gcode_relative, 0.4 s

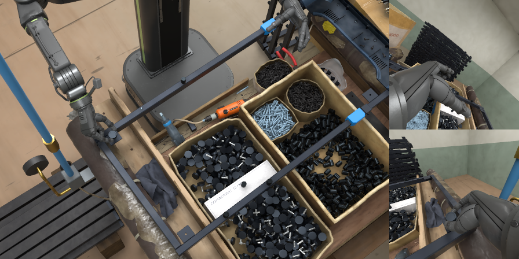R 382 -502 215, 49 49 -72, 71 -71 0, 12, tips 14 22 104, 13 56 106, 6 38 54, -9 36 48, -18 35 44. L 489 17 421, 36 -92 -16, -93 -36 -2, 81, tips 13 10 103, 18 -89 104, 3 -89 105, -11 -90 102, -24 -88 86. Camera 954 -660 1590, -30 25 -92, 58 82 3

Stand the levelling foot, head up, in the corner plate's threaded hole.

T1 G91 G1 X0.1 Y-0.2 Z2.3 A-0.1 B-0.1 C-3.1 S0.0
